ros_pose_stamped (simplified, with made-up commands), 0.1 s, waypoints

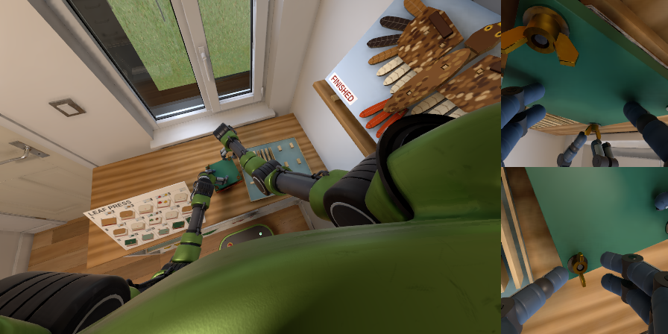R 592 -63 887, 2 30 -95, 5 95 30, 30, tips 0 -24 145, 12 23 146, -12 23 146. L 504 22 870, 33 -54 -77, 80 60 -7, 74, tips 0 46 146, 12 -45 147, -12 -45 147. Base. Head -20 64. Camera 86 -20 1771, 41 -15 -90, -34 -94 0
right_pose: {position: {x: 0.5924, y: -0.0635, z: 0.8868}, orientation: {x: 0.027, y: 0.988, z: 0.150, w: 0.006}}
right_gripper: {position: 0.0300}
right_thumb: {thumb_x: 0.0000, thumb_y: -0.0240, thumb_z: 0.1454}
right_index: {index_x: 0.0115, index_y: 0.0233, index_z: 0.1464}
right_middle: {middle_x: -0.0115, middle_y: 0.0229, middle_z: 0.1463}
left_pose: {position: {x: 0.5037, y: 0.0221, z: 0.8696}, orientation: {x: 0.410, y: 0.848, z: -0.181, w: 0.284}}
left_gripper: {position: 0.0741}
left_thumb: {thumb_x: 0.0000, thumb_y: 0.0463, thumb_z: 0.1456}
left_index: {index_x: 0.0115, index_y: -0.0452, index_z: 0.1466}
left_middle: {middle_x: -0.0115, middle_y: -0.0446, middle_z: 0.1468}
base: {forward: 0.0000, left: 0.0000, turn_left: 0.000}
head: {pan: -0.343, tilt: 1.126}

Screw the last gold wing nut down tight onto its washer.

right_pose: {position: {x: 0.5936, y: -0.0637, z: 0.8707}, orientation: {x: 0.026, y: 0.988, z: 0.149, w: 0.005}}
right_gripper: {position: 0.0303}
right_thumb: {thumb_x: 0.0000, thumb_y: -0.0244, thumb_z: 0.1453}
right_index: {index_x: 0.0115, index_y: 0.0237, index_z: 0.1465}
right_middle: {middle_x: -0.0115, middle_y: 0.0237, middle_z: 0.1465}
left_pose: {position: {x: 0.5002, y: 0.0226, z: 0.8537}, orientation: {x: 0.408, y: 0.852, z: -0.181, w: 0.273}}
left_gripper: {position: 0.0839}
left_thumb: {thumb_x: 0.0000, thumb_y: 0.0532, thumb_z: 0.1464}
left_index: {index_x: 0.0115, index_y: -0.0485, index_z: 0.1485}
left_middle: {middle_x: -0.0115, middle_y: -0.0449, middle_z: 0.1468}
base: {forward: 0.0000, left: -0.0001, turn_left: 0.000}
head: {pan: -0.342, tilt: 1.125}
